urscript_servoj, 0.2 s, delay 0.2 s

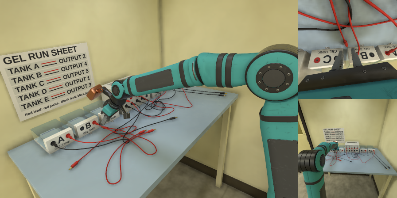R joints 8 9 100 12 36 -19, 859 -88 53, 59 4 -81, -6 100 0, 25. Camera 258 506 505, 46 -80 -40, -88 -47 -7
servoj([0.1426, 0.1565, 1.7407, 0.2015, 0.6337, -0.3287])
rq_move(198)

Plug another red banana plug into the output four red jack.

servoj([0.1483, 0.1814, 1.7599, 0.2476, 0.5984, -0.3990])
